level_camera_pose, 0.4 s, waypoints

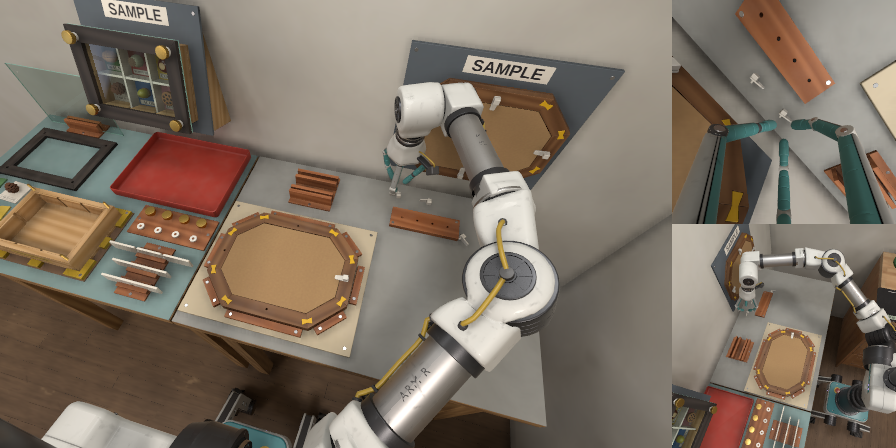R 169 665 570, 6 97 22, -99 9 -10, 26, tips 0 -20 199, 16 9 199, -17 10 199. Base. Camera 1583, 1 84 55, 100 -1 0
R542666393506597522401509490026t500500500i500500500m500500500 B500500500

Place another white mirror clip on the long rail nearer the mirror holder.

R545668393506597523401509489027
